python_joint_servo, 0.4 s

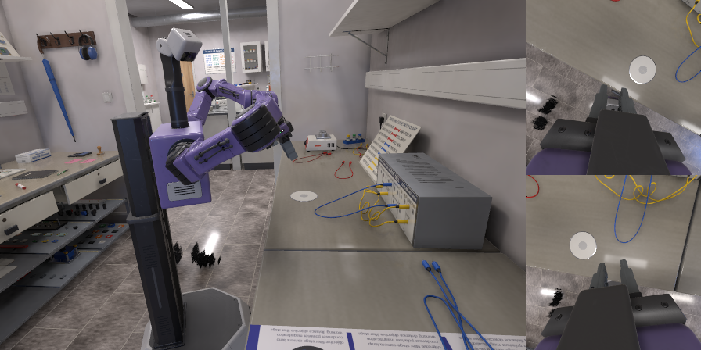R joints 125 49 84 127 -50 -106 111, 429 -126 225, 42 -1 -91, 0 -100 1, 26. L joints 155 42 54 128 -47 -81 96, 428 133 223, 42 0 -91, 0 -100 0, 23. Torso joints 628. Base. Camera 120 -1101 486, 19 93 -31, 97 -22 -6
right.servo_j([2.185, 0.860, 1.463, 2.222, -0.878, -1.851, 1.939])
right.gripper.move(0.026)
left.servo_j([2.707, 0.741, 0.944, 2.234, -0.819, -1.411, 1.671])
left.gripper.move(0.023)
torso.move(0.628)
base.move(0.000, 0.000, 0.000)

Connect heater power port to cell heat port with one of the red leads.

right.servo_j([2.181, 0.861, 1.462, 2.219, -0.882, -1.847, 1.934])
left.servo_j([2.702, 0.734, 0.945, 2.228, -0.819, -1.410, 1.671])
base.move(-0.061, -0.006, 0.189)
